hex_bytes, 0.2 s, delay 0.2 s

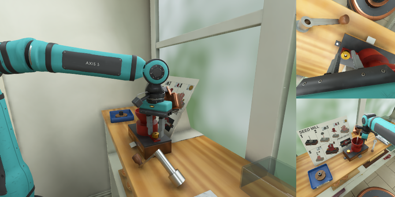R 21 249 530, 0 100 1, -85 -1 53, 35. Camera 334, -1 22 98, 100 3 0

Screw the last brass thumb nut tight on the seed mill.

8048018028017FAC50D4E
